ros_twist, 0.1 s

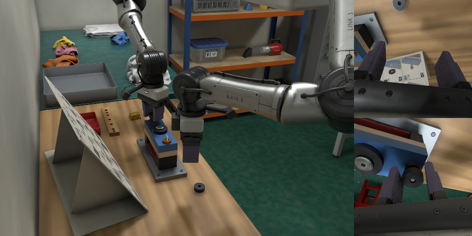R 361 -104 130, 0 0 -100, 33 -94 0, 37. L 381 180 168, 0 0 -100, 44 90 0, 80. Base. Camera 746 820 633, -40 -79 -46, -89 45 2

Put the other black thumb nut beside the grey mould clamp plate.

right_twist: {linear: {x: 0.000, y: 0.000, z: 0.000}, angular: {x: 0.01, y: 0.00, z: -2.04}}
right_gripper: {position: 0.037}
left_twist: {linear: {x: 0.000, y: 0.000, z: 0.000}, angular: {x: 0.00, y: 0.00, z: 0.00}}
left_gripper: {position: 0.080}
cmd_vel: {linear: {x: 0.000, y: 0.000}, angular: {z: 0.00}}
